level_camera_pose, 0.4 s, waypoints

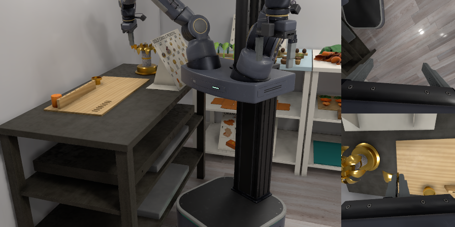R -225 355 2064, 4 98 18, -25 18 -95, 4. L 305 253 1101, 0 100 0, 54 0 -84, 110. Base. Camera 581, -1 35 94, 100 3 0
R444589766504598518475518405004 L576563525500600500554500416110 B500500500

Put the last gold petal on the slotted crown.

R457577805504600509457509410000
